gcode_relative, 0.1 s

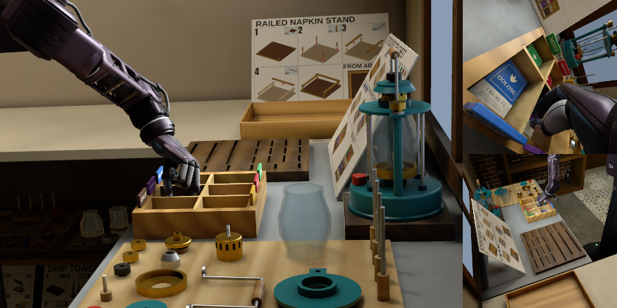R 413 -322 853, -22 -35 -91, 95 -29 -12, 7, tips 12 29 104, 19 48 105, 5 50 105, -8 34 55, -18 33 50. Base. Camera 504 -1656 1263, 1 97 -24, 100 -2 -6

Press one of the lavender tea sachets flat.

G91 G1 X-0.9 Y-0.7 Z-0.2 A0.0 B0.0 C0.0 S8.1
M100 (index) 0.5 1.3 0.4
